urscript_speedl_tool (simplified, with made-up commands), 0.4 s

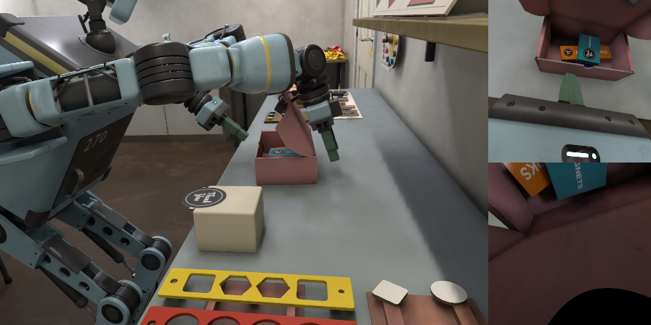R 186 290 801, 31 95 -5, 19 -1 98, 60. L -22 273 913, 76 64 -14, -18 1 -98, 0. Base. Camera 349, -2 36 93, 100 7 0

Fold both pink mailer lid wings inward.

right: speedl(in_tool([0.047, 0.020, -0.007, 0.00, 0.00, 0.00]), a=5)
right: rq_move(116)
left: speedl(in_tool([0.000, 0.075, 0.083, -0.01, 0.02, 0.00]), a=5)
left: rq_move(255)
set_base([0.000, 0.000, 0.000])
